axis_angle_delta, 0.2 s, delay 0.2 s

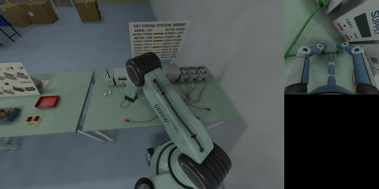R 581 138 38, 70 -26 -67, 0 -93 36, 31, tips 0 -24 147, 20 12 147, -21 12 147. Base. Head -11 56. Camera 39 196 767, 54 -11 -83, -19 -98 0

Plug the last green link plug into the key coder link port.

position: 1.4 -2.9 0.5; rotation: 0.01 0.00 -1.00 15.8; gripper: 3.0; thumb: 0.0 0.0 0.0; index: 0.0 0.0 0.0; middle: 0.0 0.0 0.0
base: 0.0 0.0 0.0
